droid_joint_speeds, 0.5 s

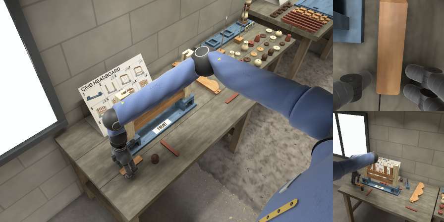R joints 82 16 -109 83 -68 -5 -18, 782 1 722, -1 0 -100, -100 9 1, 44, tips 0 -34 177, 15 33 178, -15 33 178. Torso joints 728. Base. Camera 198 408 1889, 42 -53 -74, -78 -63 1

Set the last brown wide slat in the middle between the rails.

[0.00, 0.00, 0.00, 0.00, 0.00, 0.00, 0.00, 0.82, 0.000, 0.017, -0.001, 0.000, -0.018, 0.000, 0.000, -0.012, 0.000, 0.000, 0.000, 0.000, 0.000]
